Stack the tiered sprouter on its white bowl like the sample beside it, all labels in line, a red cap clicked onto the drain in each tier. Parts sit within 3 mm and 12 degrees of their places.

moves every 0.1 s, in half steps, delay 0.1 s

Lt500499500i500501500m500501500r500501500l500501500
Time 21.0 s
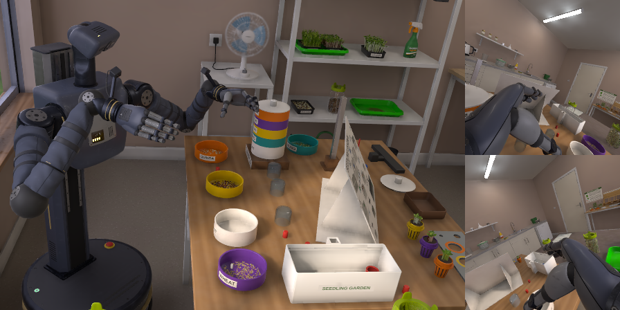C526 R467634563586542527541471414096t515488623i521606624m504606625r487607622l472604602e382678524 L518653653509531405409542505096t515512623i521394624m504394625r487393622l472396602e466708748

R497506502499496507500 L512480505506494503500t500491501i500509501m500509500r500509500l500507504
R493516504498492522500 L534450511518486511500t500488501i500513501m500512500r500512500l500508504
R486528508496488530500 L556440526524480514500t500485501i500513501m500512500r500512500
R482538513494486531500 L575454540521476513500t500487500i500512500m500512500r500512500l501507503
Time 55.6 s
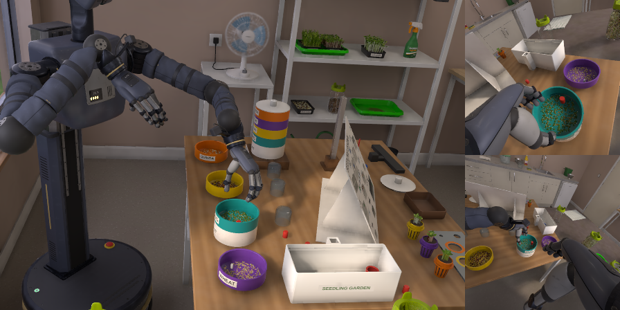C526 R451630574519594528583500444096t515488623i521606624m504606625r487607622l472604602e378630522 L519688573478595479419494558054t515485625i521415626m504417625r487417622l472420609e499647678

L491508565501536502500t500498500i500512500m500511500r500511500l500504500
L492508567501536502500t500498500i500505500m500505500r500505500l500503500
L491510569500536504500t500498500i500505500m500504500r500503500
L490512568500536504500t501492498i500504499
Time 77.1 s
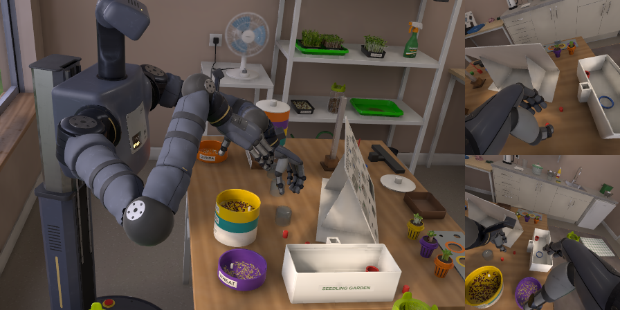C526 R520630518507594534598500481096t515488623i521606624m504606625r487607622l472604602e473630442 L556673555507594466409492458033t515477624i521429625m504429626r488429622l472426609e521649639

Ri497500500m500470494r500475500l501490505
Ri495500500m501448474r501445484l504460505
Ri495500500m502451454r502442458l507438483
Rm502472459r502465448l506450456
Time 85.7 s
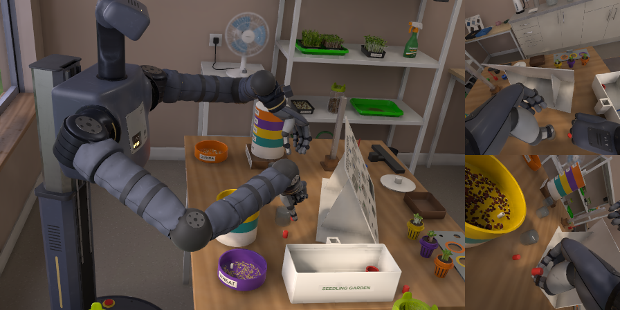C526 R557689553536593499503500600003t515533624i516558626m507545563r490542556l478542551e490655470 L560651575508594466410492457033t515477624i521429625m504429626r488429622l472426609e519635654

R417458519499494503500
R418462521501492502500
R419468523501492502500
R427492525500490500500
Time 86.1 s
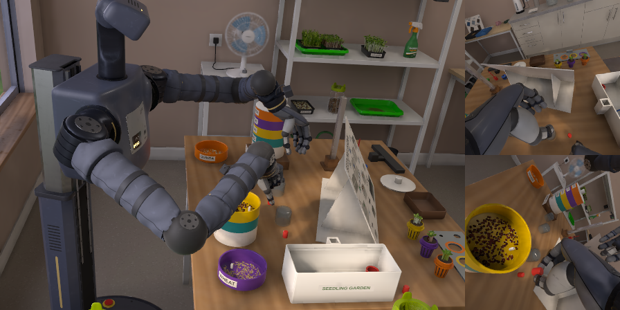C526 R540680557536593501498500600003t515533624i516558626m507545562r490543556l478542551e488653465 L560651575508594466410492457033t515477624i521429625m504429626r488429622l472426609e519635654

R442516523498490501500
R467518514499494503500
hold
hold
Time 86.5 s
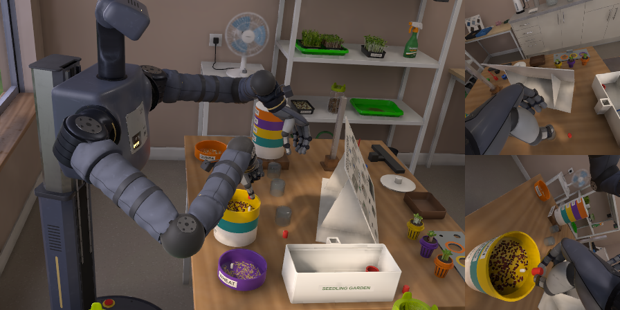C526 R529681561535593502493500600003t515533624i516558626m507545562r490543556l478542551e487655465 L560651575508594466410492457033t515477624i521429625m504429626r488429622l472426609e519635654

R500500500
R500502500
R501512502501500502500
R504524503502500503500
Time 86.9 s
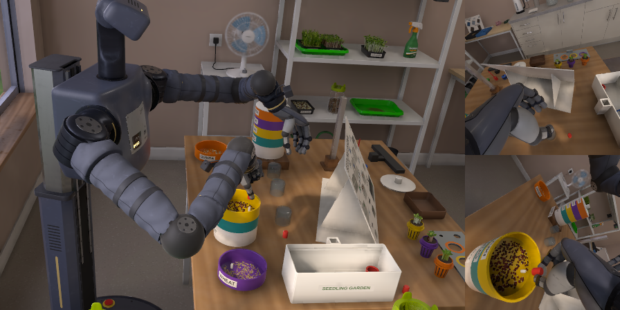C526 R530682561535594503493500600003t515533624i516558626m507545562r490543556l478542551e487655465 L560651575508594466410492457033t515477624i521429625m504429626r488429622l472426609e519635654

R504526503502500503500
R504522503
R501516502
R498512501
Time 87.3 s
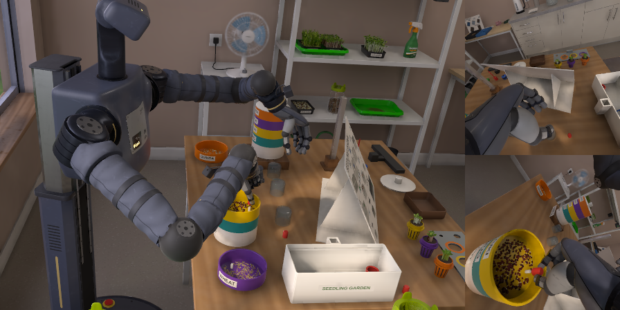C526 R530687562533594503493499600003t515533624i516558626m507545562r490543556l478542551e486658466 L560651575508594466410492457033t515477624i521429625m504429626r488429622l472426609e519635654

R500512500501500502500
R500514500
R500518500
R500518500
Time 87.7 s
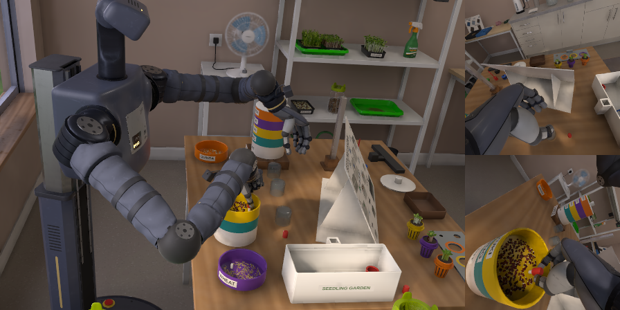C526 R530691562533594504493498600003t515533624i516558626m507545562r490543556l478542551e485659466 L560651575508594466410492457033t515477624i521429625m504429626r488429622l472426609e519635654

R500514500
R499512498
R499512498
R500510500
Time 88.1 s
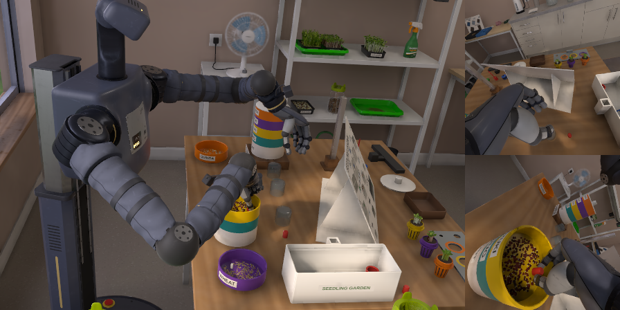C526 R530693562533594504493498600003t515533624i516558626m507545562r490543556l478542551e485661466 L560651575508594466410492457033t515477624i521429625m504429626r488429622l472426609e519635654

R500508500
Rt503511497i502488496
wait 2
R500504500t501506499i501494498
R500502500t499500500i499500500
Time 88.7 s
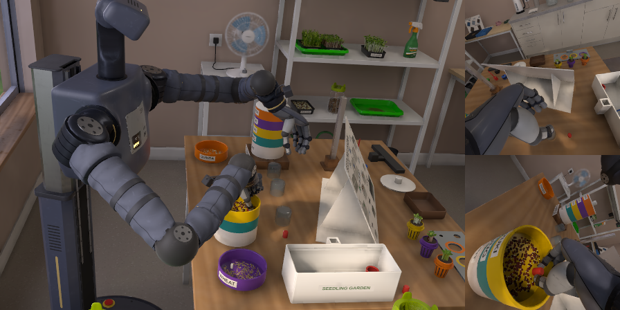C526 R530693562533594504493498600003t515533624i516558626m507545562r490543556l478542551e485661466 L560651575508594466410492457033t515477624i521429625m504429626r488429622l472426609e519635654

Rt500499500i500502500
Rt500498500i500503500
Rt500497500i500504500
R500496500t500494500i499508500m500500502r500499502l500499501
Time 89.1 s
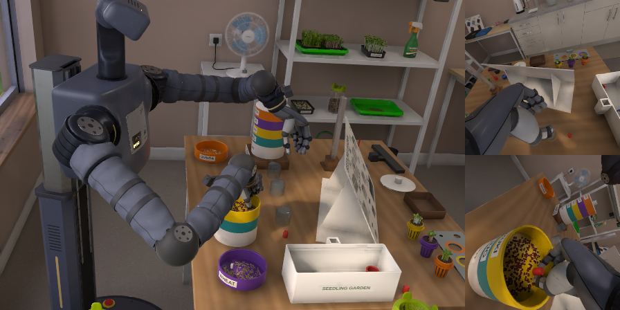C526 R530694562533594504493498600007t515531624i516560626m507545562r490543556l478542551e485661466 L560651575508594466410492457033t515477624i521429625m504429626r488429622l472426609e519635654

R500488500t500496500i499506500m500497504r500497503l501497503
R500476500t500498500m500500505r500498506l500499504
R498458501m500500504r500499504l501499503
R500446500500502500500m500500507r500500503l501500505
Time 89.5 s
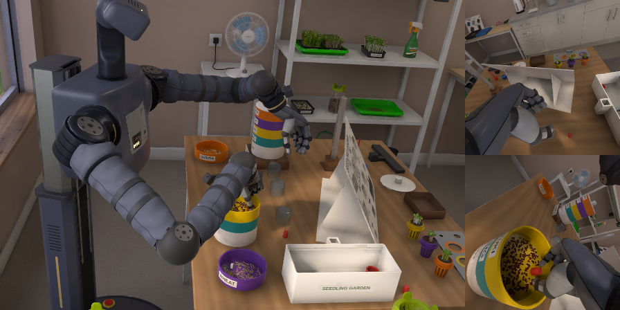C526 R530690562533594504493498600014t515526624i515567626m507544567r490540561l478540554e486658466 L560651575508594466410492457033t515477624i521429625m504429626r488429622l472426609e519635654

R506448499499514507500r500500502
R512460500501528513500m500500505r500500502l500500504
R519474501500534516500r500500502l500500502
R522486499500534516500r500500502
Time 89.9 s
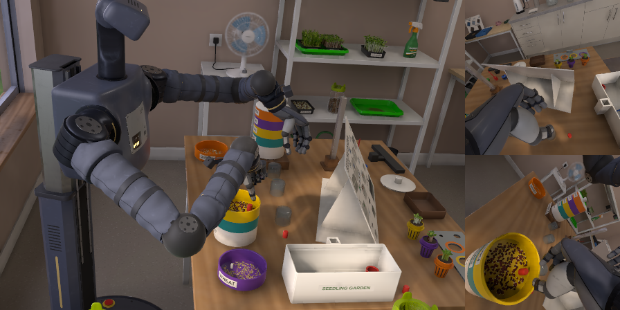C526 R532680562527596500507498600014t515526624i515567626m507543574r490540564l479539559e489654468 L560651575508594466410492457033t515477624i521429625m504429626r488429622l472426609e519635654

R526496497503534517500r500500502
R530502497504536516500
R532508496504536516500e506498510
R532512496506534515500e505500509
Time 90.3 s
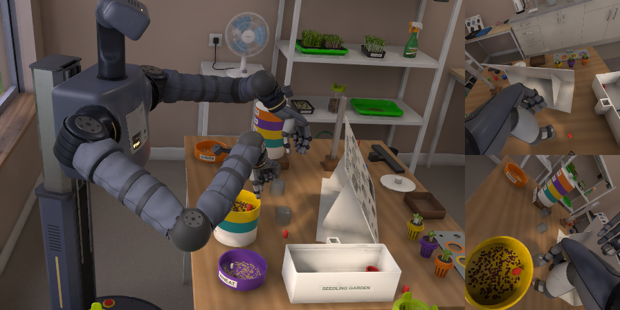C526 R537680561514599496533499594014t515526624i515567626m507543574r490540566l479539560e491653471 L560651575508594466410492457033t515477624i521429625m504429626r488429622l472426609e519635654

R534514495508534514500
R534516495508536514500
R536518494508536514500
R536520494510534513500
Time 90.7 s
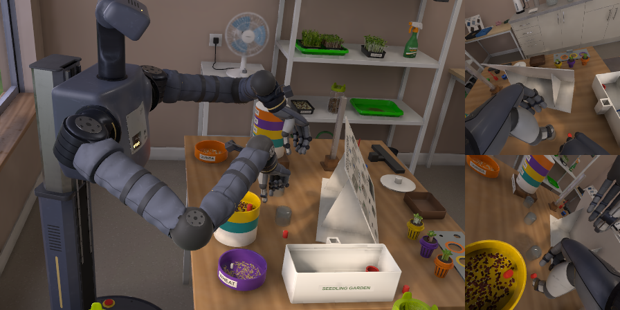C526 R544683560502600500557499582014t515526624i515567626m507543574r490540566l479539560e492655473 L560651575508594466410492457033t515477624i521429625m504429626r488429622l472426609e519635654

R534522495511534512500
R534524495511534512500
R533526493510534510500
R533526493512536509500
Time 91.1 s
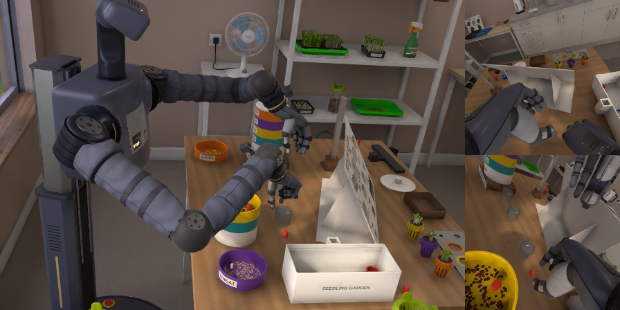C526 R551688559493599509576500565014t515526624i515567626m507543574r490540566l479539560e491659475 L560651575508594466410492457033t515477624i521429625m504429626r488429622l472426609e519635654

R530530492514536508500
R528532493514534508500
R524534493514534508500
R522534494515536506500
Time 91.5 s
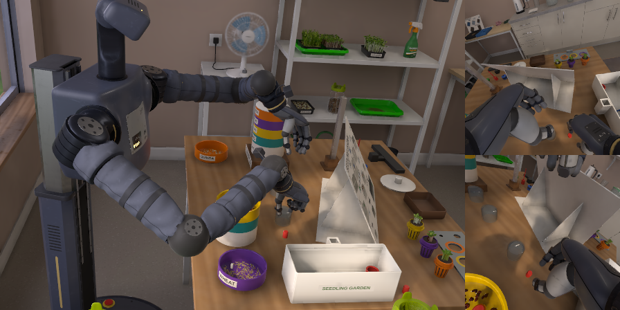C526 R558694558490597521590500543014t515526624i515567626m507543574r490540566l479539560e489664477 L560651575508594466410492457033t515477624i521429625m504429626r488429622l472426609e519635654

R518540495515536503500
R510542497515532503500
R503528498508520502500
R502508499503508501500
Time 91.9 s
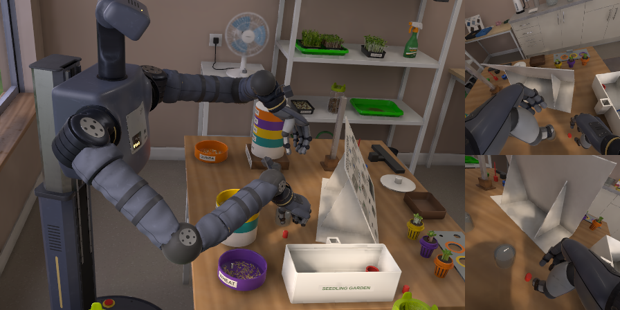C526 R561703557493594534598500520014t515526624i515567626m507543574r490540566l479539560e485671478 L560651575508594466410492457033t515477624i521429625m504429626r488429622l472426609e519635654

hold
hold
Rt501497500i500503500
Ri500504500
Rt500497500
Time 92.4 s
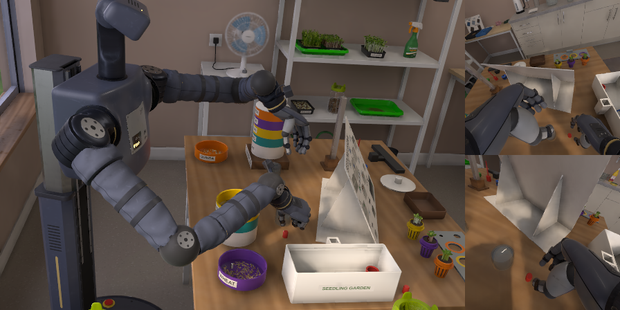C526 R561703557493594534598500519016t515525625i515569626m507543574r490540566l479539560e485671478 L560651575508594466410492457033t515477624i521429625m504429626r488429622l472426609e519635654

hold
hold
hold
R498504501
R497520511
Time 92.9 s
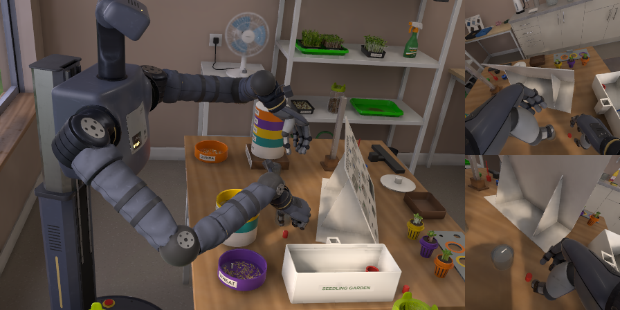C526 R561703557493594534598500519019t515523625i515571626m507543574r490540566l479539560e485671478 L560651575508594466410492457033t515477624i521429625m504429626r488429622l472426609e519635654

R494536522
R493542520
R495540512e493510508
R498532505
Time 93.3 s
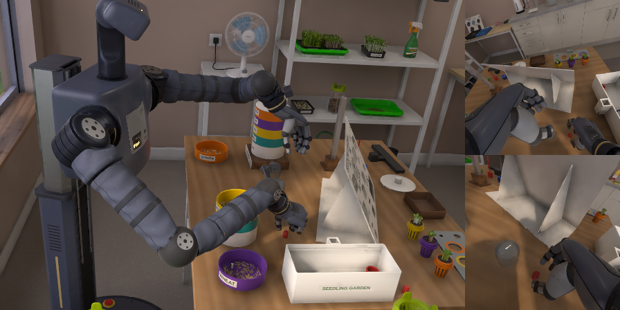C526 R560711561493594534598500519019t515523625i515571626m507543574r490540566l479539560e484674481 L560651575508594466410492457033t515477624i521429625m504429626r488429622l472426609e519635654

R500524500
hold
R500504500
hold
